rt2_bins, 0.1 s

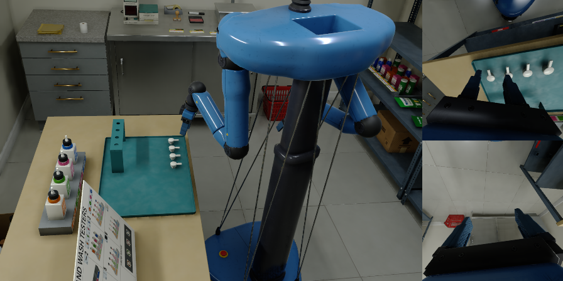R 211 -215 77, 52 0 -85, 0 100 0, 94. L 327 287 102, 15 16 -98, -76 65 -1, 48. Base. Camera -1100 924 1160, 71 -39 -58, -44 -90 7

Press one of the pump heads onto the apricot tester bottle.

0 128 128 128 128 128 128 0 128 128 128 128 128 128 123 128 127 132
